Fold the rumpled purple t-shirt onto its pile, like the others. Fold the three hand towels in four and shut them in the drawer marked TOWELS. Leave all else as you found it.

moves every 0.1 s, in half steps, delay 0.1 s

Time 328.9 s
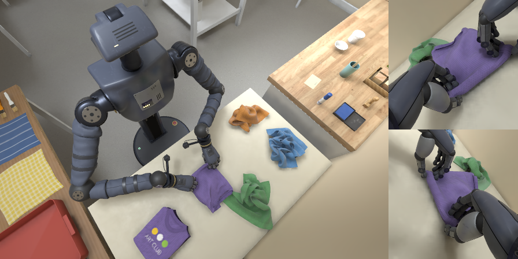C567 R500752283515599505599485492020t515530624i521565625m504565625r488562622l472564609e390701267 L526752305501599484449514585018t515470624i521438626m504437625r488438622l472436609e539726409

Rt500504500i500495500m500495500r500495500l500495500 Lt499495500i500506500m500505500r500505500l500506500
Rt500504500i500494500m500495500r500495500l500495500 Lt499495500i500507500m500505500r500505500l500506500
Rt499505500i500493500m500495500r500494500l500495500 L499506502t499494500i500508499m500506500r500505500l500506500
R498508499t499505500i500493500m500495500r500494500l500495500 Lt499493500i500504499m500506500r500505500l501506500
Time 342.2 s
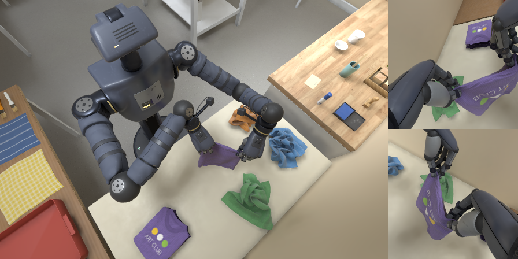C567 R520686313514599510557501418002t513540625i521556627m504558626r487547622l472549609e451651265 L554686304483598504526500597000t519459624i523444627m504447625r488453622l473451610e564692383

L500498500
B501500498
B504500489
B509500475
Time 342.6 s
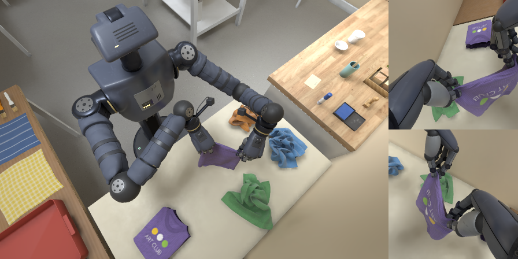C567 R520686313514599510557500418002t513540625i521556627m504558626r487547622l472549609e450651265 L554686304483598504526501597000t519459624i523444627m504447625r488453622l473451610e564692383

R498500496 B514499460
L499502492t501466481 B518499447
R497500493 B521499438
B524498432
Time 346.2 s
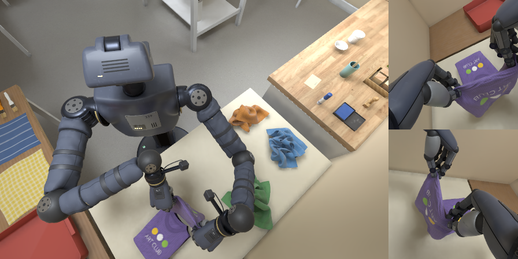C567 R485686258517598502509501400002t511540624i522554627m503558627r487547622l472549609e401651251 L510686234487598512570500571000t519459624i523444627m504448624r488453622l473451610e558692297

R507500509e510490502 L507500507
R513504518e516482503 L511502516e521496518
R518508525e522474504 L518508523e534492528
R520514528e525468506 L520512526e531498532
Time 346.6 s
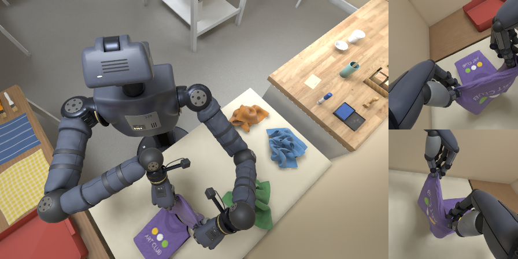C567 R487687260517598502509501400002t511540624i522554627m503558627r487547622l472549609e403649252 L512687236487598512570500571000t519459624i523444627m504448624r488453622l473451610e560692299

R515524521e517474505 L513522518500500500500
R505532509e506494501 L505532507
R496536499e498514498 L498538498
R491538492e492520497 L493538493500500498500
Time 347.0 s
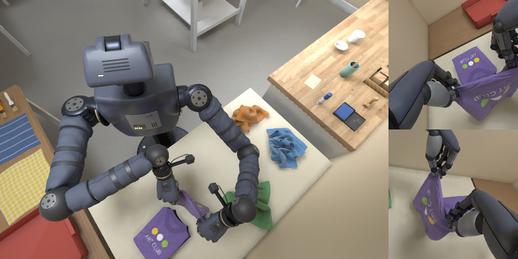C567 R489692264517599502509500400002t511540624i522554627m503558627r487547622l472549609e406645252 L514692239487598512570500571000t519459624i523444627m504448624r488453622l473451610e565694304

R486536487 L488534488
R483528483498500500500 L483528483
R477520480 L477522478
R474516475 L474516475
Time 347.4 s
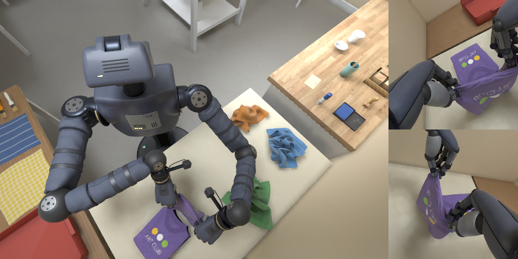C567 R486699261517598501509500400002t511540624i522554627m503558627r487547622l472549609e403649252 L511699236488598512570500571000t519459624i523444627m504448624r488453622l473451610e563697305

R472512473 L472510473
R472510473 L472508473
R472510473 L472508473
R472510473 L472510473
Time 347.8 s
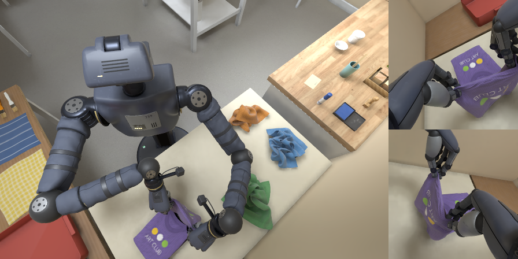C567 R481702255517598501509500400002t511540624i522554627m503558627r487547622l472549609e395651251 L505702230488598513570500571000t519459624i523444627m504448624r488453622l473451610e558697301

R472510473 L472510473
R472510473 L474510471
R472508473 L472508471498498500500
R472508473 L472508473
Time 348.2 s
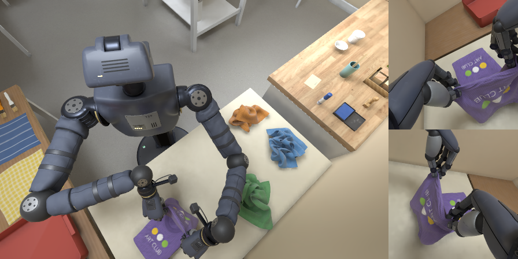C567 R475704249517598501509500400002t511540624i522554627m503558627r487547622l472549609e387653252 L500704224488599512570500571000t519459624i523444627m504448624r488453622l473451610e553697296

R472508473 L472508473500496500500
R470508473 L472508473
R472510473 L472510473
R472512475 L474510473498498500500
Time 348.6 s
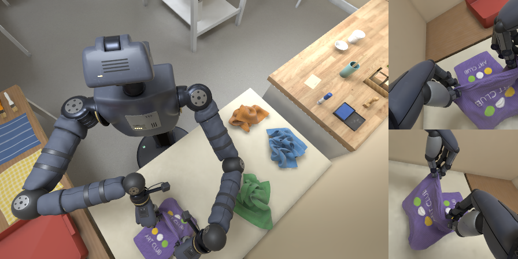C567 R469706243517598501509500400002t511540624i522554627m503558627r487547622l472549609e379655253 L493706218488599512569500573000t519459624i523444627m504448624r488453622l473451610e548696292

R472512475 L474512473498496500500
R474514475 L474514473500496502500
R476516476500498500500 L476516476500496502500
R474520475 L476518476500496500500
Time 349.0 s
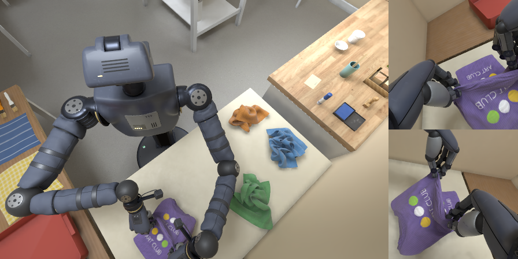C567 R463709237517598501509500400002t511540624i522554627m503558627r487547622l472549609e372657255 L488709212487598512567500574000t519459624i523444627m504448624r488453622l473451610e542696288

R476522476500498500500 L476522476500496500500
R475522478500498500500 L478522476498496500500
R475522478500498500500 L477522478498496500500
R477522478 L477522478500496500500
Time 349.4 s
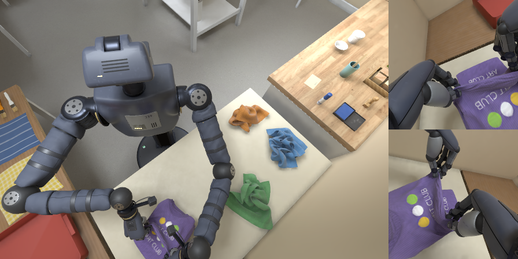C567 R458714232517598502511500401002t511540624i522554627m503558627r487547622l472549609e366659257 L483714207487599511565500576000t519459624i523444627m504448624r488453622l473451610e537696286

R477524478500498500500 L477524478500496500500
R477524478500498500500 L477524478498496500500
R477524480500498500500 L479524478500494500500
R477524480500498500500 L479524478500494500500
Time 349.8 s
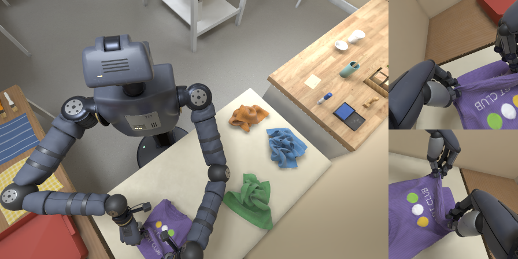C567 R453719227517598502513500401002t512540624i522554627m503558627r487547622l472549609e361662259 L477719202487599511563500578000t519459624i523444627m504448624r488453622l473451610e532696284

R477526478500496500500 L479524478
R479526478 L479526478498496500500
R481524481500498500500 L481524481
R484522485 L484522485500496500500
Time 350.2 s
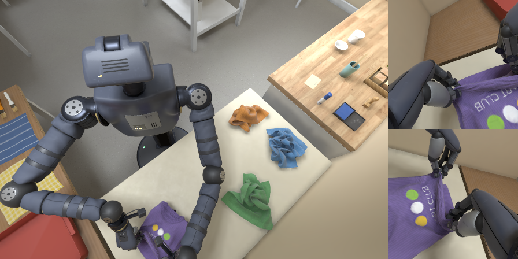C567 R448725222517598503514500401002t512540624i522554627m503558627r487547622l472549609e357665261 L473725198486599510560500580000t519459624i523444627m504448624r488453622l473451610e526696282

R488518490500498500500e491500505 L488516488
R489512492 L491512490
R495506495 L497506495498498500500
hold
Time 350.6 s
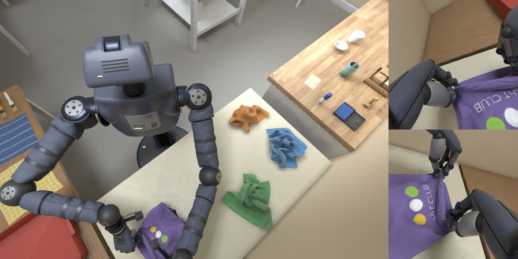C567 R445728220517598503516500401002t512540624i522554627m503558627r487547622l472549609e356665262 L471728195486599510559500581000t519459624i523444627m504448624r488453622l473451610e523696281

hold
hold
hold
R500500500500502500500 L499500496502500500500
R500502498502504498500 L495502491502500498500
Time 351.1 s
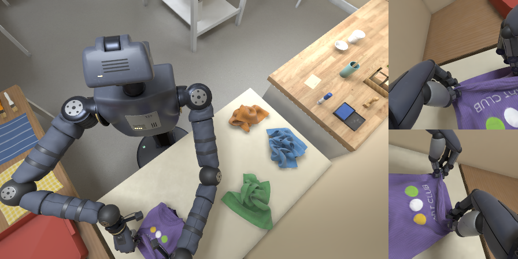C567 R446728220517598503516500401002t512540624i522554627m503558627r487547622l472549609e356666263 L470728195486599510558500581000t519459624i523444627m504448624r488453622l473451610e523696281

R498504498504504499500 L492502488502500498500
R498506498504506499500 L490504488504502499500
R499508496504508499500 L490504486505502497500
R499508496506508499500 L490504488505500497500
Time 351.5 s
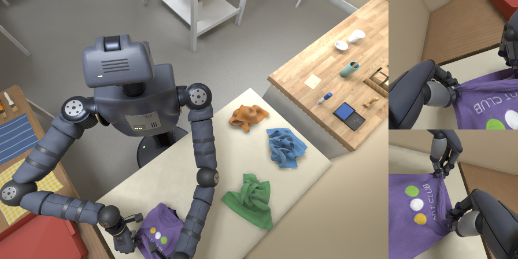C567 R445729219518598504512502401002t512540624i522554627m503558627r487547622l472549609e356666262 L469729193487598512559498581000t519459624i523444627m504448624r488453622l473451610e519693279

R499506496506506499500 L490504488503500496500
R499506496504506499500 L490504488503502496500
R497508495505508497500 L490506488505502497500e476464484
R496508497507510497500 L488506488505502497500e472460483
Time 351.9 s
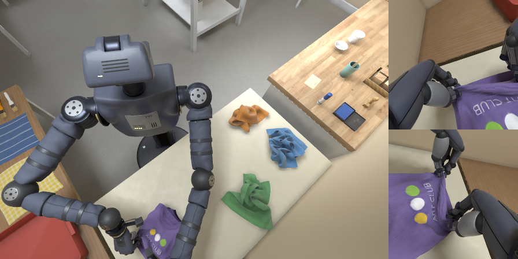C567 R445731218520598507506506400002t512540624i522554627m503558627r487547622l472549609e357667262 L467730191490598516560493580000t519459624i523444627m504448624r488453622l473451610e512686275

R497508495507510497500 L490506488505502497500e464460484
R497508495507508497500 L490506488505502497500e456456486
R496508497507508497500 L490506488503502496500e444448484
R496508497504508499500 L491506492503502496500e437444489
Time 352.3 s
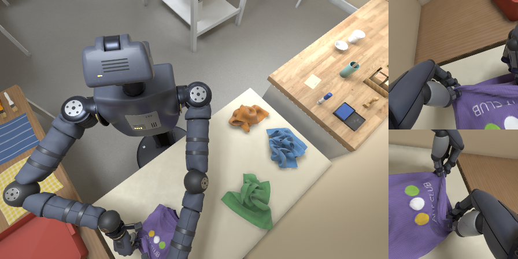C567 R445732217523597510500511401002t512540624i522554627m503558627r487547622l472549609e357668262 L465732189493598520561489578000t519459624i523444627m504448624r488453622l473451610e506679273

R496508497502506498500 L496504497e457462493
R498506498502504498500 Le480484499
hold
hold
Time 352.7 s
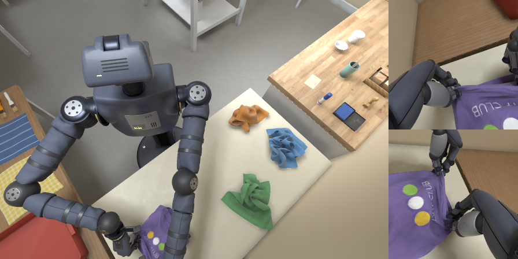C567 R444733217525596512495513401002t511540624i522554627m503558627r487547622l472549609e358668262 L464732188494598521562487578000t519459624i523444627m504448624r488453622l473451610e497671272

hold
hold
L500500500
Le494494499
Rt507532484i498480491m502488494r500502500l500502500 L502500500500500500500t500471485i497521491m500506497r499498500l499498500
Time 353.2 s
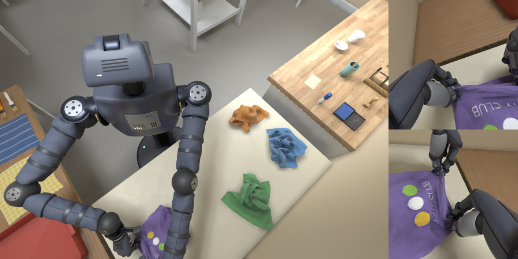C567 R444733217525596512495513401002t511540624i522554627m503558627r487547622l472549609e358668262 L464732188494598521562487578000t519459624i523444627m504448624r488453622l473451610e497671272

Rt505514494i499494497m501496497r500508500l499508501 Lt498489494i498508495m500497499r499489501l499493500
Rt504494499i500510500m501505498r499520502l499515501 Lt497508500i500494498m500488501r500486500l499483500
Rt504487500i501510499m500507499r500514500l500515500 Lt497514501i502490499m500487501r500485500
Rt503485501i500510498m500507499r501509499 Lt497516501i501490499m500488501r501490499l500492500
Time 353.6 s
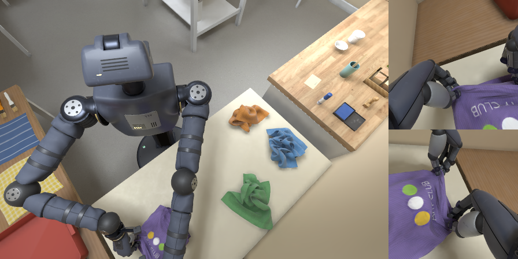C567 R444733217525596512495513401004t513540624i521558627m504561626r487556622l471557610e358668262 L464733188494598521562487578002t518459623i521442626m504443624r487444622l472444610e496670272

Rt501487501i501508498m500504500r501504499l501506499 Lt498510501i500494500m500495500r500494500l501494500
Ri500503499 Lt500503500i500499500r500497500
Rt500497500i500500501r500502500 Lm500501500
Rt500503500i500502501r500498500l500498500
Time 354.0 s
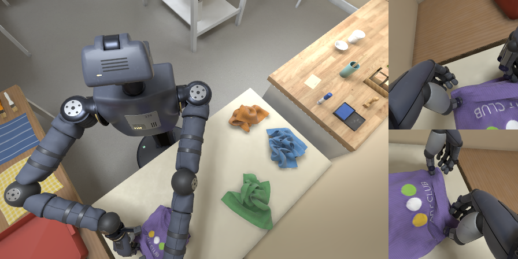C567 R444734217525596512495514401028t516524624i521568624m504567625r488566622l472568609e358668262 L464733188494598521562487578026t515474624i521433625m504433625r487434622l472432610e496670272

Rt500512498i500499500m500498500
Rt501519496i500495498m500496499
Rt501520495i500492498m500495499r500499500
Rt501511497i500495499r500498500l500499500
